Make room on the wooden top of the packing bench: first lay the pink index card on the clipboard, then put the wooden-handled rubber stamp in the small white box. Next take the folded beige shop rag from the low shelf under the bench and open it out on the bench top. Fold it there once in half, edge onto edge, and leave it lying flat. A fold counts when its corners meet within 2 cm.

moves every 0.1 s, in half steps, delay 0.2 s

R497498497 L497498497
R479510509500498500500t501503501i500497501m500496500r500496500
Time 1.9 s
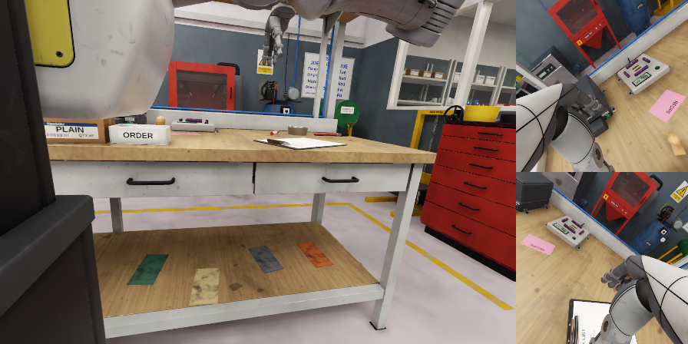C515 R509465449500600500478500597104t509490633i525612635m507613635r489613631e577455375 L391464456500600500522500403104t509510633i525388635m506387635r489387631e331418371

R449528529500494500500t501507501i500493501m500493500r500493500
R426540545500492500500t502510500i500490500m500490500r500490500
R418544548502492500500t501504500i500497499m500495500r500495500
R420544546502492500500t500502499i500499499m500496500r500496500
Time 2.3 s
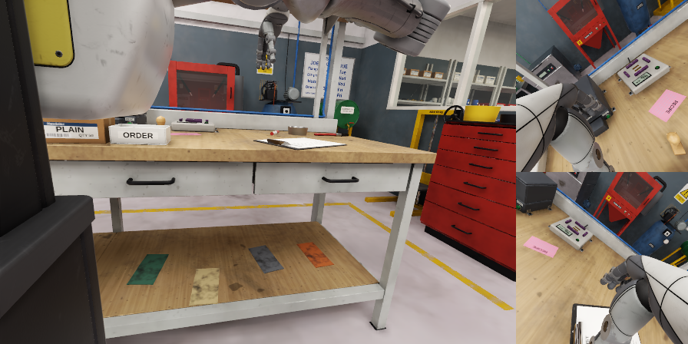C515 R502469453500600499475501597095t510496634i525606636m506607635r489607631e574458380 L390463455500600500522500403104t509510633i525388635m506387635r489387631e331418371

R423542541502492500500t500503500i500499500
R423542541502492502500t500512501i500493501m500496500r500499500
R421542544502492502500t500503500i500498500m500499500 L499498496
R422544545502492502500t500497500
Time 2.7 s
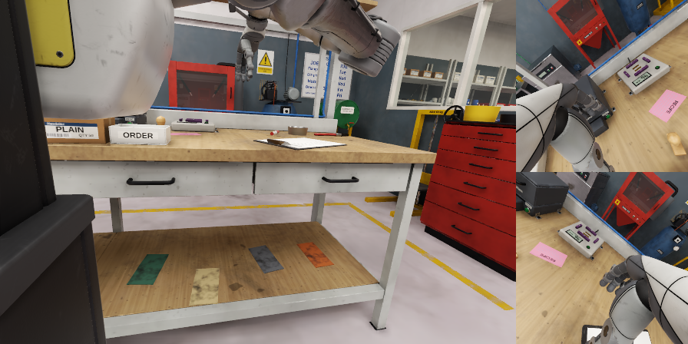C515 R486479464500600499469501595084t511501634i525602635m506602635r489602631e561467394 L390464456500600500522500403104t509510633i525388635m506387635r489387631e331418371

R422544547502492500500m500501500
R422544545502492500500i500501500
R422544545502492502500
R424544545502492502500
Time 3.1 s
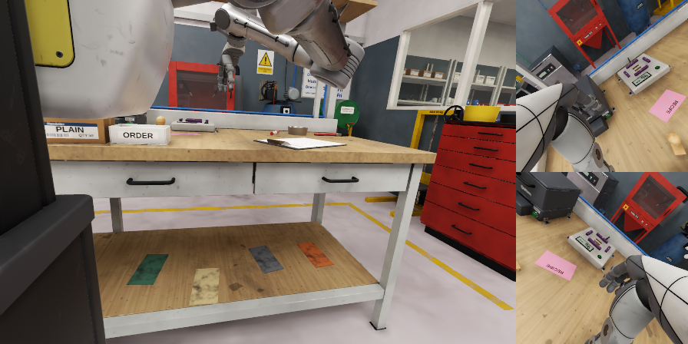C515 R469488474500600499463501593083t510501634i525601635m506601635r489602631e547474404 L390464456500600500522500403104t509510633i525388635m506387635r489387631e331418371

R424544545502494502500
R422544545504494501500
R422544545504492501500
R424544545502492502500
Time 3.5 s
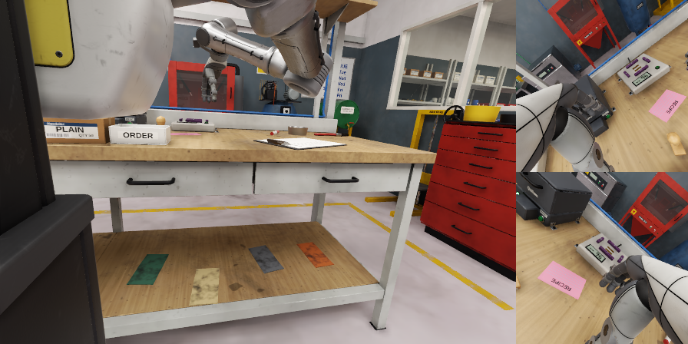C515 R452498484500600499458500591084t510501634i525601635m506601635r489602631e532479411 L390464456500600500522500403104t509510633i525388635m506387635r489387631e331418371

R424544547502492502500
R426544547502492500500
R426542545502492502500
R446530532
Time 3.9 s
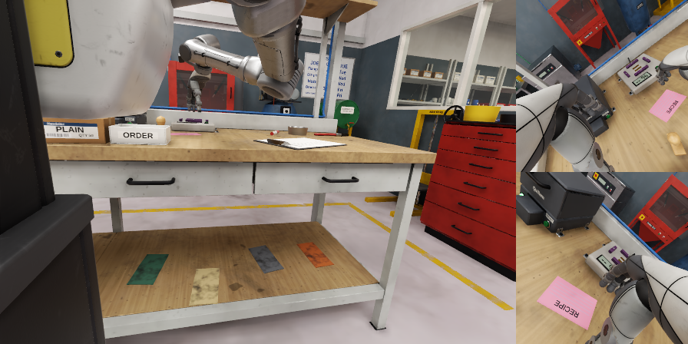C515 R435508495500600500452500588084t510501634i525601635m506601635r489602631e515481416 L390464456500600500522500403104t509510633i525388635m506387635r489387631e331418371

R476514513504498501500
hold
hold
hold
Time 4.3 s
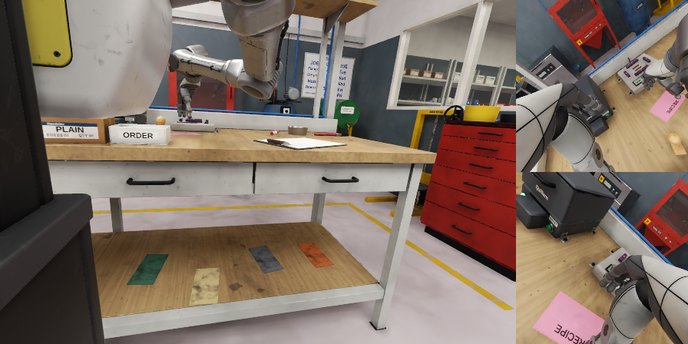C515 R425514500500600501449499586084t510501634i525601635m506601635r489602631e501482417 L390464456500600500522500403104t509510633i525388635m506387635r489387631e331418371

hold
hold
hold
hold
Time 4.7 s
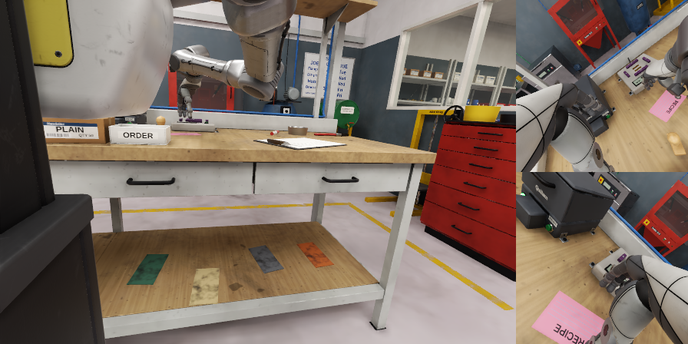C515 R426514500500600501449499586084t510501634i525601635m506601635r489602631e502482417 L390464456500600500522500403104t509510633i525388635m506387635r489387631e331418371

R501536494
R502572489
R502574491
R501554496
R501540496e493516495
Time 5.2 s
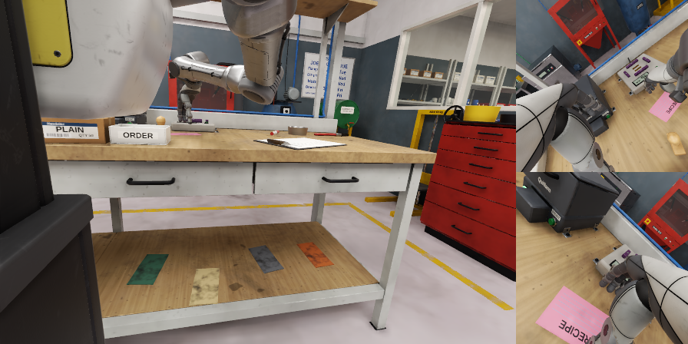C515 R426521499500600501449499586084t510501634i525601635m506601635r489602631e502487416 L390463455500600500522500403104t509510633i525388635m506387635r489387631e331418371

R501530494e496508499
R501516496e492506500
hold
hold
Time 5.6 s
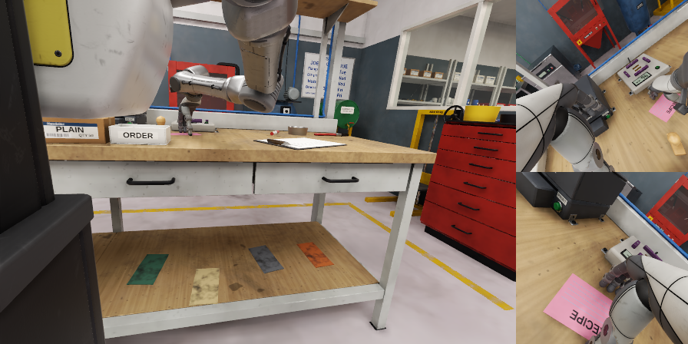C515 R426531499500600501450499586084t510500634i525601635m506601635r489602631e503491415 L390464455500600500522500403104t509510633i525388635m506387635r489387631e331418371

hold
R501504494i500498500m500498501r500498500
R500500490t501504500i500495500m500495500r500495500
Ri500495500
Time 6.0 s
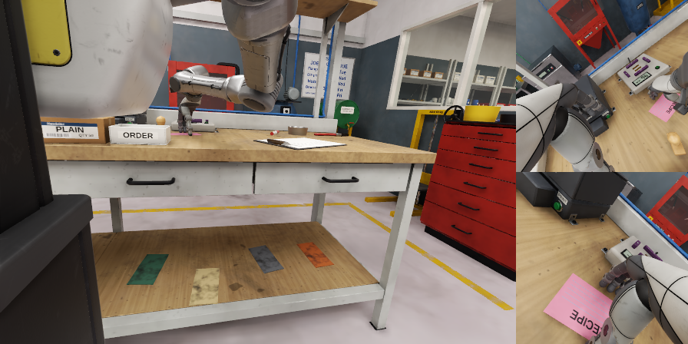C515 R426531499500600501449499586084t510500634i525601635m506601635r489602631e502491415 L390464455500600500522500403104t509510633i525388635m506387635r489387631e331418371

Ri500495500m500495500r500495500
Rt501505500i500496500m500496500r500496500
hold
Rt501505500
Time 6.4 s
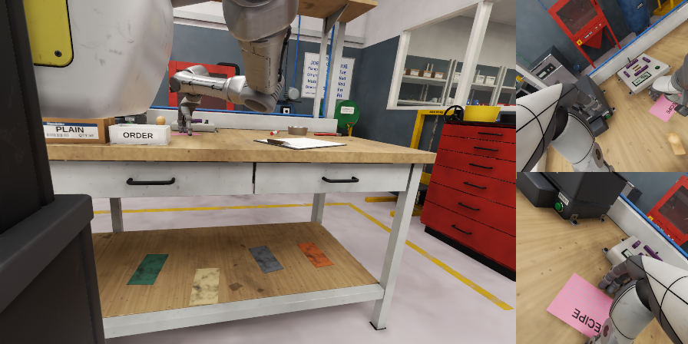C515 R426531498500600501449499586077t511502634i525596635m506597635r489597631e503491414 L390464455500600500522500403104t509510633i525388635m506387635r489387631e331418371

Ri500498500
R500500498500500500500t500505500i500497500m500499500
Rt500505500i500498500m500498500
Rt500505500
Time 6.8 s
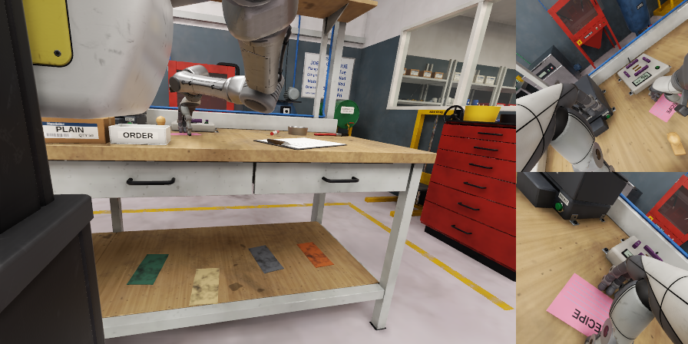C515 R426531498500600501450499586071t511505634i525592635m506594635r489594631e503491414 L390463455500600500522500403104t509510633i525388635m506387635r489387631e331418371

R505500493500498500500
R523500475500490500500t500503500i500501500
R546500457500480500500
R558500447500476500500
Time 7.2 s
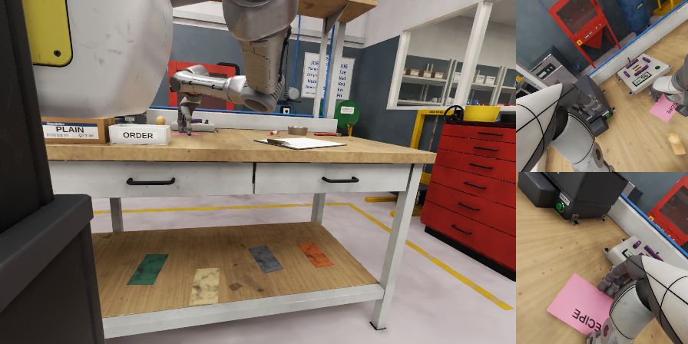C515 R427531497500600501448499586066t512510634i525591635m506592635r489594631e503491414 L390464456500600500522500403104t509510633i525388635m506387635r489387631e331418371

R560500444500474500500
R558500445498474500500m500501500
R558500447498476500500t500499500
R558500447498476500500
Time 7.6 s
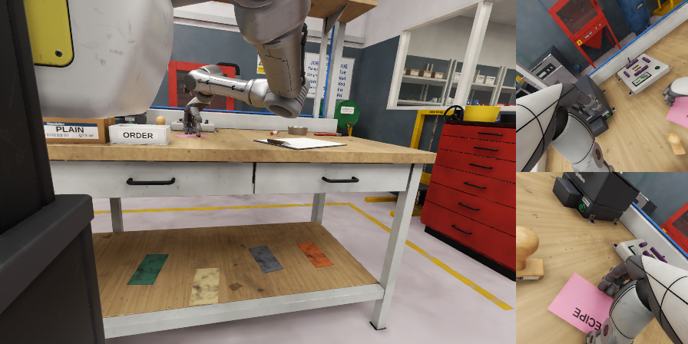C515 R438531487500600502434498575065t512511634i525592635m506592635r489594631e520494411 L390463455500600500522500403104t509510633i525388635m506387635r489387631e331418371

R556500445498474500500
R555500443498474500500e566486474
R553500442498474500500
R552500440498474500500
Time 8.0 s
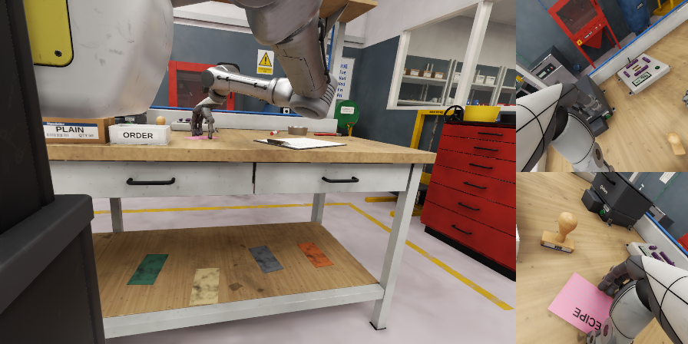C515 R452531474499600502420498560066t512511634i525593635m506593635r489594631e540492403 L390464456500600500522500403104t509510633i525388635m506387635r489387631e331418371

R548500437498474500500
R543500433498476500500
R541500432498476498500
R539500432498476498500
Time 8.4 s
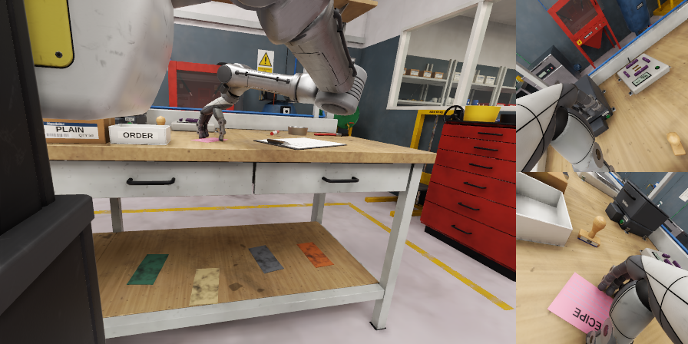C515 R462531461499600501410498544066t512511634i525593635m506593635r489594631e553489395 L390464456500600500522500403104t509510633i525388635m506387635r489387631e331418371

R538500430498476500500
R538500428498474500500
R536500429498474500500
R536500429498476500500
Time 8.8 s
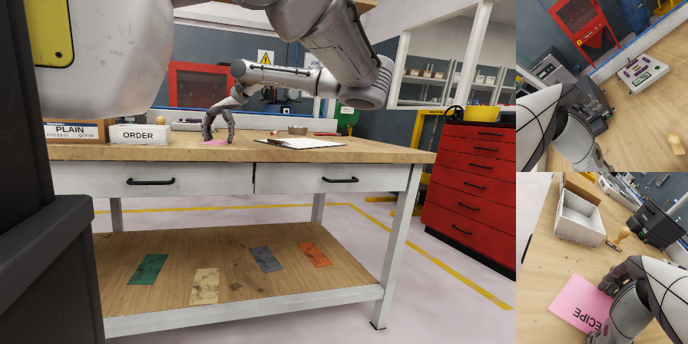C515 R469531449499600501405499530066t512510634i525593635m506593635r489594631e561486389 L390464456500600500522500403104t509510633i525388635m506387635r489387631e331418371

R536500431498476500500
R536500431500476498500
R533500434498478498500
R521500457498486500500
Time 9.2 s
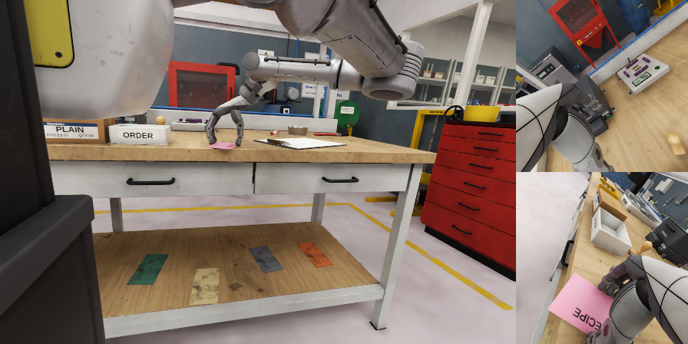C515 R477531435499600501401499512066t512510634i525593635m506593635r489594631e571481380 L390464456500600500522500403104t509510633i525388635m506387635r489387631e331418371

R507500484498494500500
R499500496
hold
hold
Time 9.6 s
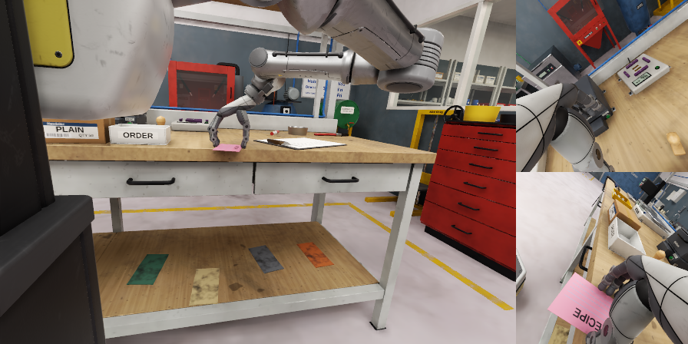C515 R481531428499600500400499504067t512510634i525592635m506593635r489594631e575478375 L390463455500600500522500403104t509510633i525388635m506387635r489387631e331418371

Rt499497500i500502500m500502500r500502500
Rt499493500i500506500m500506500r500506500
Rt498491500i500509500m500508500r500508500
Rt499492500m500507500
Rt499494500m500505501
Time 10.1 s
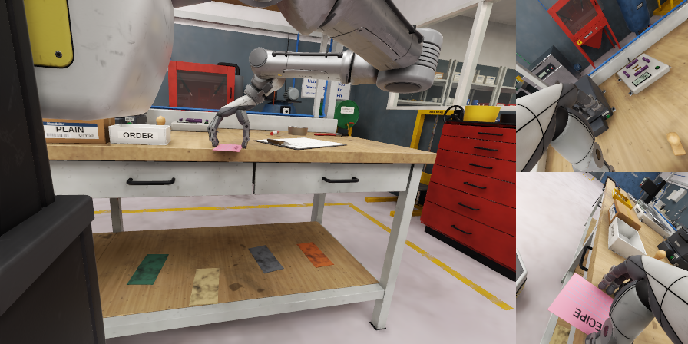C515 R481531428499600500400499504075t511506634i525597635m506597635r489598631e575478375 L390464456500600500522500403104t509510633i525388635m506387635r489387631e331418372

Rm500504501
Rt500499500
Rt500501500
Rt500502500
Rm501502500
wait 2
R503476495500500502500t501504500i500496500m500497500r500497500
